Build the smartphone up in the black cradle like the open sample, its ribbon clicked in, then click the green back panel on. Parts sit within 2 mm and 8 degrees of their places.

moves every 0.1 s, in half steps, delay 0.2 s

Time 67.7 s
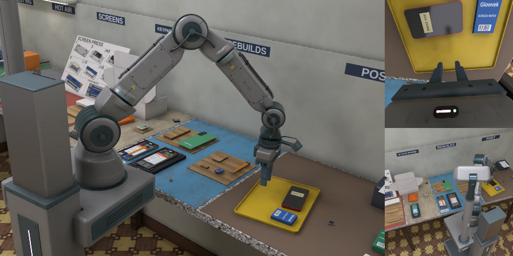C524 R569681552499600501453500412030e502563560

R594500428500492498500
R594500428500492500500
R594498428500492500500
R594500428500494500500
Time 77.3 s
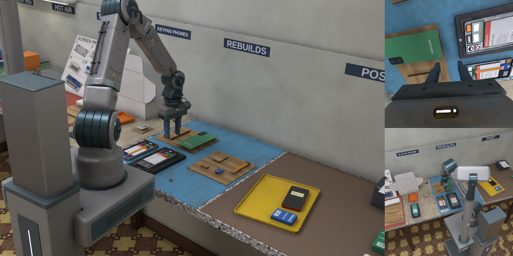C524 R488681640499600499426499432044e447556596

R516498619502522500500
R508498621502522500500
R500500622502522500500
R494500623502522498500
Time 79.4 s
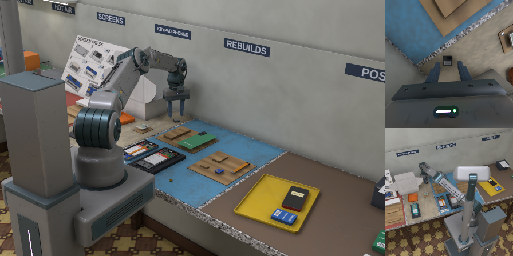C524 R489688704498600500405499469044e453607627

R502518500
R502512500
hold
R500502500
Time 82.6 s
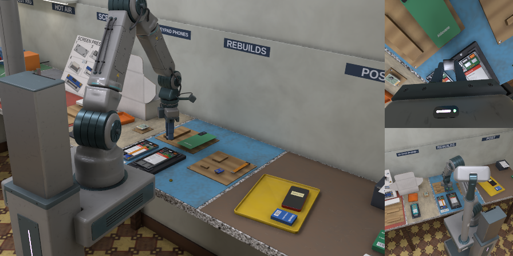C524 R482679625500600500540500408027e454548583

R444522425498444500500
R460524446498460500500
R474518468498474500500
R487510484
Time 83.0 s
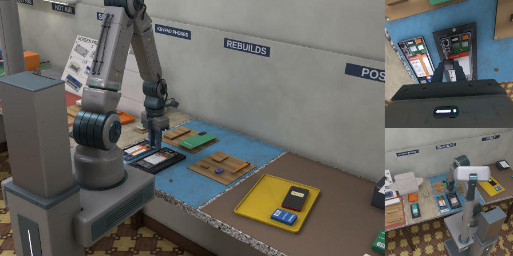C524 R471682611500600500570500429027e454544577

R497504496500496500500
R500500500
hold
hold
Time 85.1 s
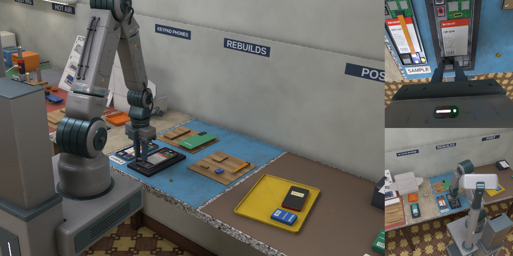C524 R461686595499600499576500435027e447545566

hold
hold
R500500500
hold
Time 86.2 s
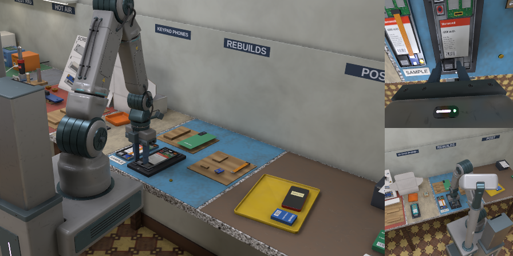C524 R461687595499600499576500435034e447546567

hold
R504484497500500500495
R509468492
R526464477
R546474461
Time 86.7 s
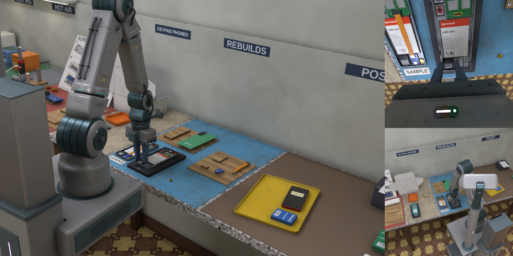C524 R462684595499600499576500435029e446544564

R569488443
R583494432
R586500427
R581502432500500500500
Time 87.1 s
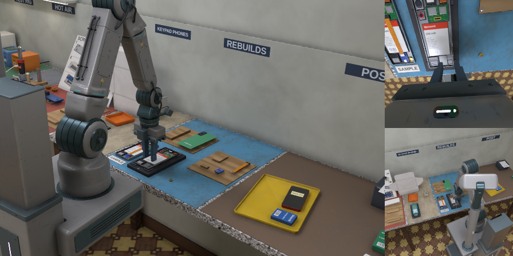C524 R474681585499600500576500435029e452542556

R563516446
R546528461
R525534479
R511528492
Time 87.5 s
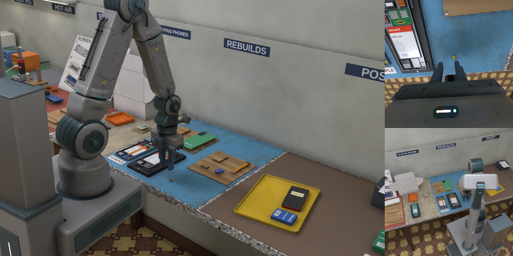C524 R487683574499600500576501435029e461543552

R502516498
hold
R500500500
hold
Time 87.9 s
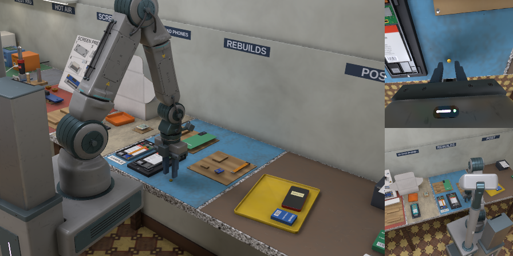C524 R489687573499600500576501435029e465546554

hold
R502504502500506500500
R502510502500512500500
R504518501500514500500
R502524500500512500500
R502522500
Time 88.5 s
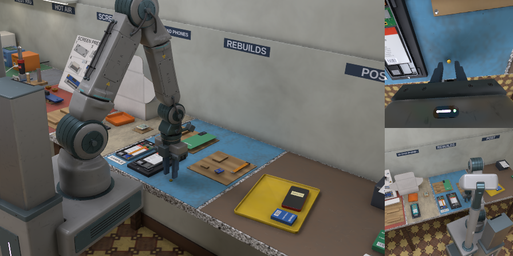C524 R489688573499600500574501432029e466546555

R500516500
R500508500
hold
R500500500
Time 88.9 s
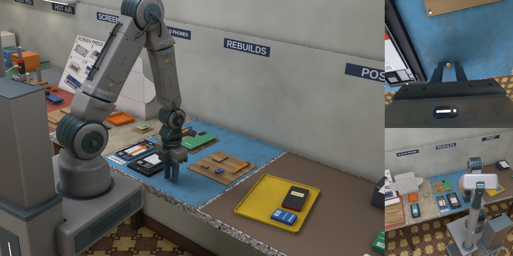C524 R489693573499600500570501428029e469549558

hold
hold
R500500500500500500481
hold
hold
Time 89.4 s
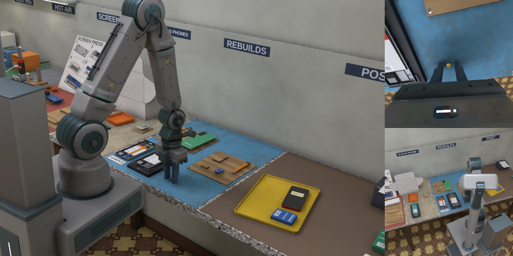C524 R489693573499600500570501428027e469549558

hold
hold
R500500500500500500497
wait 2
R500484500
R496468503
R484448511
R467444522500496500500
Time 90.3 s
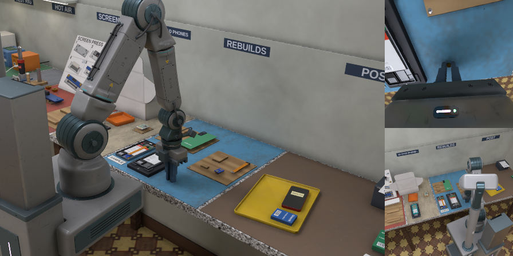C524 R489692573499600500570501428011e469549557

R446454538500492500500
R429476548500490500500
R428496550500490500500
R435508544500492502500
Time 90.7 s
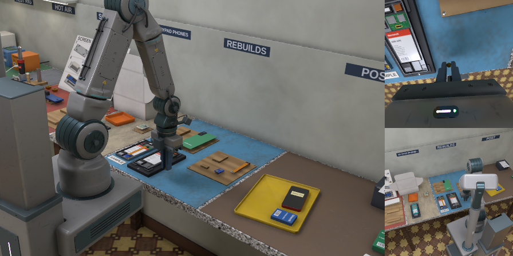C524 R484682577500600500572500430011e457542553

R455520533500494502500
R473530519
R488528510500498500500
R496520503
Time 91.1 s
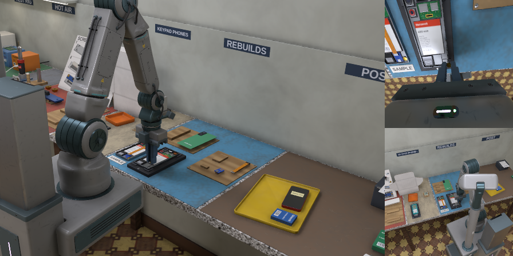C524 R470684586499600500576500435011e451543560

R500508500
hold
R500500500
hold
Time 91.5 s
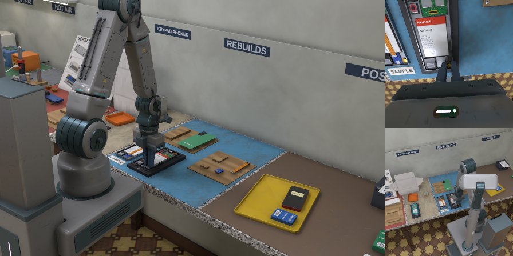C524 R469687587499600500576500435011e453545563

hold
hold
hold
R500500500500500500521
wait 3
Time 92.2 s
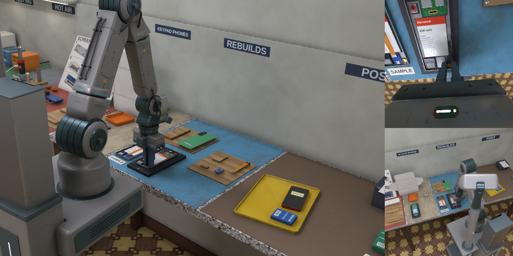C524 R469687587499600500576501435015e453545563

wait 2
R504482499500500500506
R512466500
R533456500500502500500
R559460501500506500500
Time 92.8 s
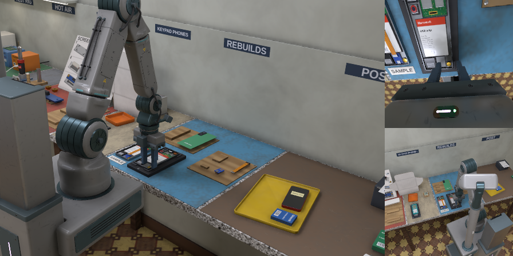C524 R470684587499600500576500435038e451543560

R588474502500508500500
R608490501500508500500
R620500500500508500500
R622500500500508500500
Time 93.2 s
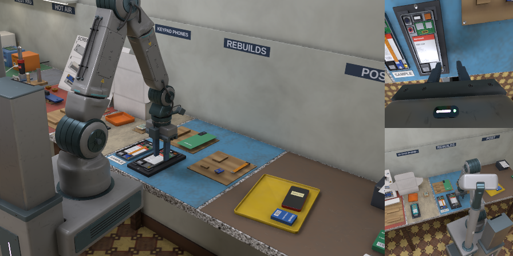C524 R483678587499600500574501432038e453542555

R622500500500508500500
R620500500500508498500
R618500503500510498500
R610500502500508498500
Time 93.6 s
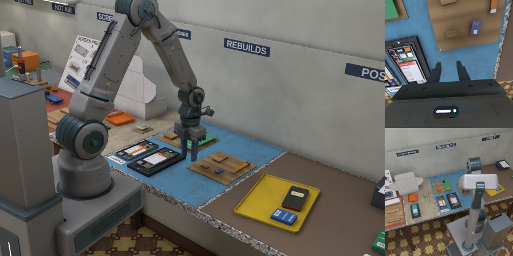C524 R507678587498600500570501428038e465547557

R592508501500506500500
R567518500500504500500
R539528501
R516530501500502498500
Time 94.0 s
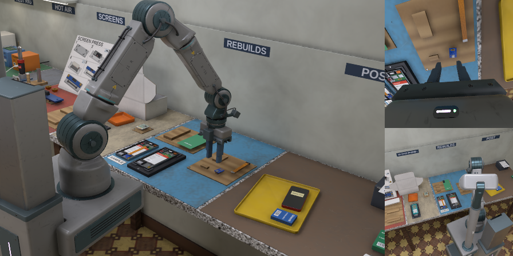C524 R529680587498600501566501425038e478555559

R504522501
hold
hold
R500500498
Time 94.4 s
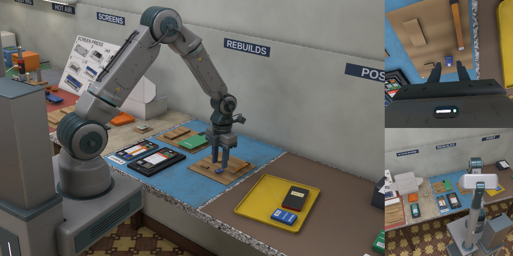C524 R531685588499600500565501424038e481558561

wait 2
R500508500500502500500
R500516500
R500524500
R500526500
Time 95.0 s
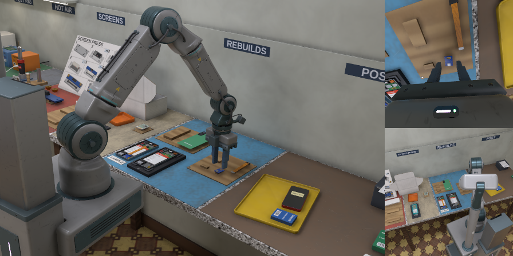C524 R531685587499600500565501424038e482558561

R500520500
R500514500
hold
hold
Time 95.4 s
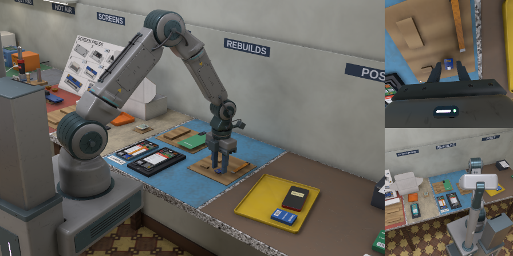C524 R531690587499600500564501423038e484561562

hold
R500498500500500500480
hold
hold
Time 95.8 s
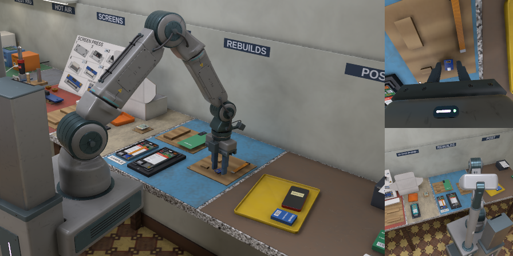C524 R531690587499600500564501423038e484561563

hold
hold
R500500500500500500496
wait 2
R500484500
R494466499
R476452500
R454454502500498500500
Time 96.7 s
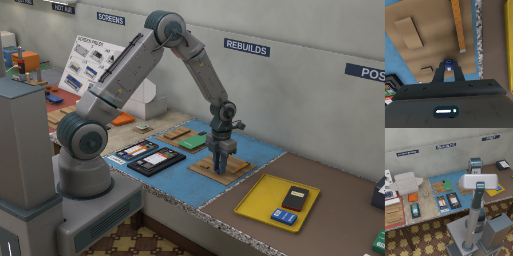C524 R532688588499600500564501423022e483559562

R424468506500494500500
R399486506500492502500
R385498507500492502500
R383500505500490500500
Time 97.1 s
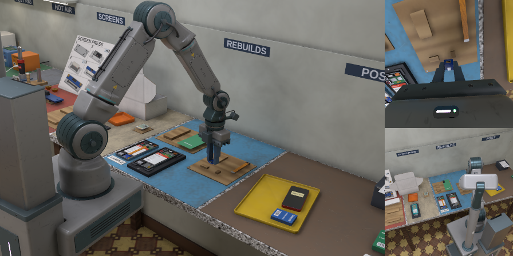C524 R523681588500600500566501424022e475553560

R381500506500490500500
R379500506500490500500
R379500508500492502500
R381502508500492502500
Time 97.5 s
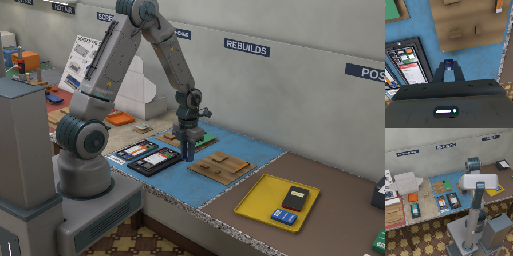C524 R497681589500600500571500429022e460546559

R392504508500492502500
R408508507500492500500
R436522504
R460532501
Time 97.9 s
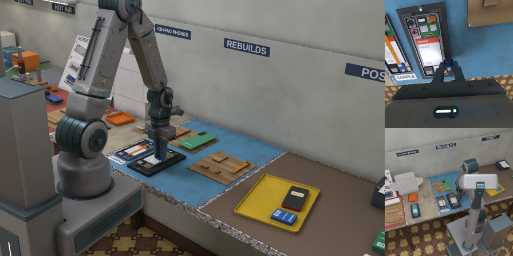C524 R476681590499600500574501433022e452543559

R482532501
R494522501500498500500
hold
hold
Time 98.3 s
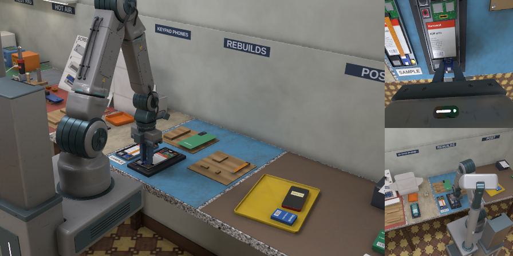C524 R467686591500600500576500435022e450545564

R500500500
hold
hold
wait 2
R500500500500500500510
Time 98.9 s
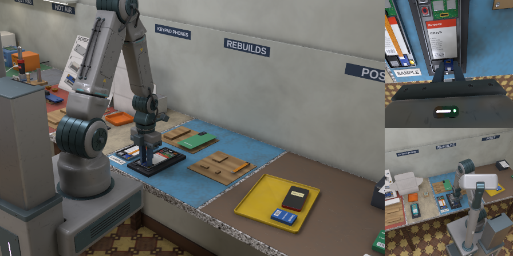C524 R466688591500600500576500435022e450546565

R500500500500500500507
hold
hold
hold
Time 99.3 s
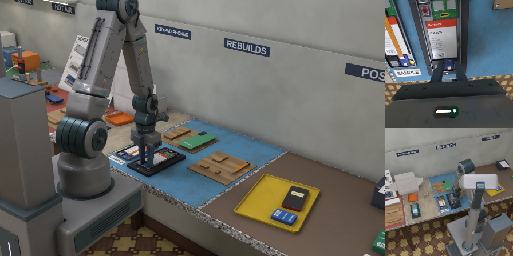C524 R466688591500600500576500435029e450546565

hold
R502492502
R505484505
R510488510
R513500514
R510506512
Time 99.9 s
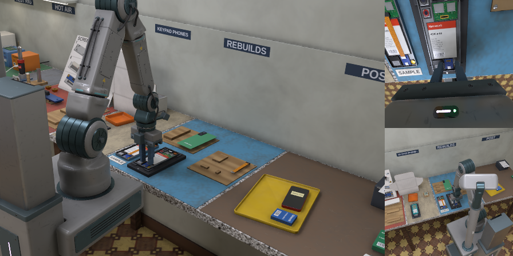C524 R467685592500600500576500435029e450545564

R503502506
hold
hold
hold
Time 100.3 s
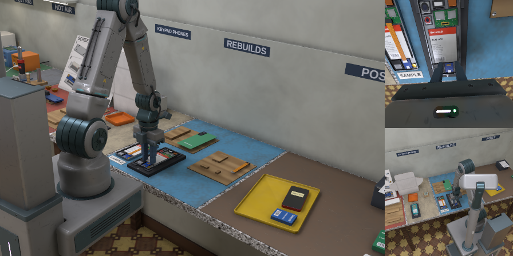C524 R468686594500600500576500435029e451546565

R500500500500500502472
hold
hold
R500500500
R500502500
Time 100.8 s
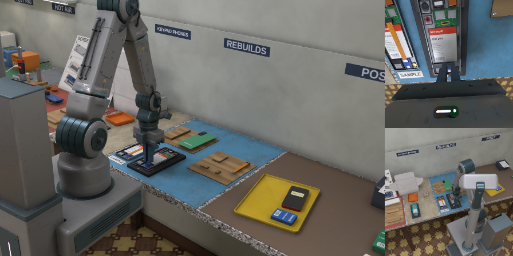C524 R469686594499600500576501435000e451546565

R500506500
R500510500
R500510500
hold
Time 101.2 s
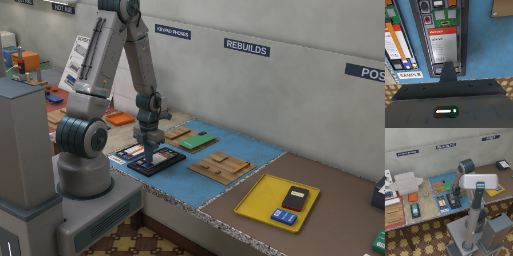C524 R468687594499600500576501435000e451546565

R500502500
hold
R500502498
hold
R497502496500502500500
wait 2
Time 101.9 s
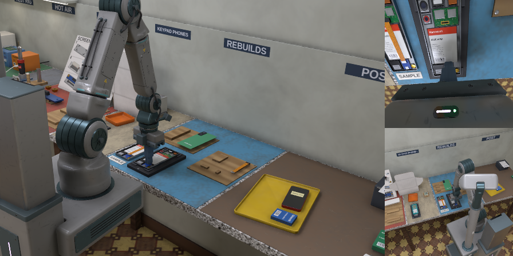C524 R468688593499600500576501435000e452547566

R500500498
R500496498
R500494498
hold
hold
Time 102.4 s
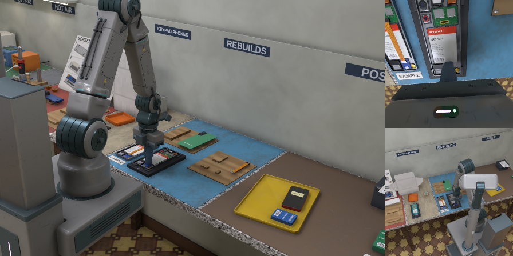C524 R468687593499600500576501435000e452546566

hold
R500496500500500500530
R500490500
hold
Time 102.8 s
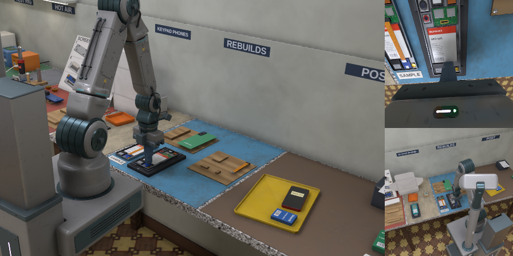C524 R468687593499600500576501435000e451546565

hold
hold
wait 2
R497500496500500500470
R495502495
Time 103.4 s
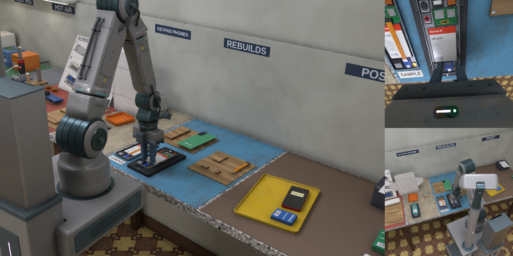C524 R468686593499600500576501435030e451545564

R495506497
R498510498
R500512500
R500510500
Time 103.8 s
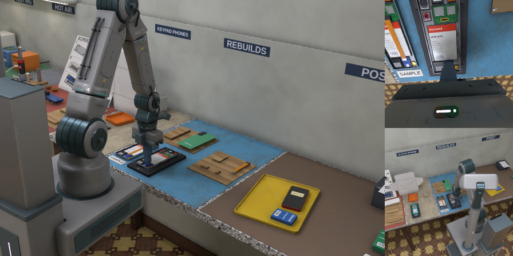C524 R467687592499600500576501435000e451546565

hold
R500502500
hold
hold
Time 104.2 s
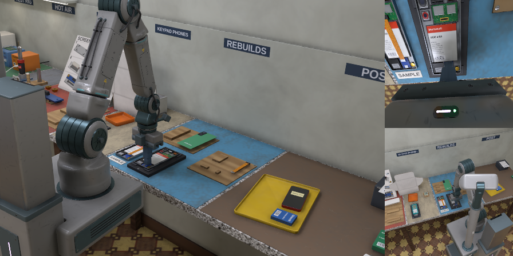C524 R467688592499600500576501435000e452546566

R500502498
hold
R497504496
R497504494498498500500
hold
